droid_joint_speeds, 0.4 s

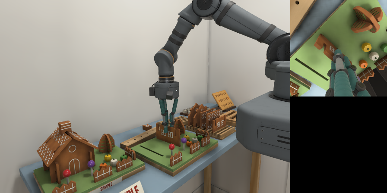R joints 62 -78 47 99 -9 41 4, 505 -25 84, -3 1 -100, 0 -100 -1, 13. Torso joints 854. Base. Camera -9 572 381, 72 -66 -19, -68 -73 -4

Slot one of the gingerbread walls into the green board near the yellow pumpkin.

[0.08, -0.10, 0.04, 0.08, 0.04, -0.22, 0.10, 0.94, 0.000, 0.000, 0.000, 0.000]
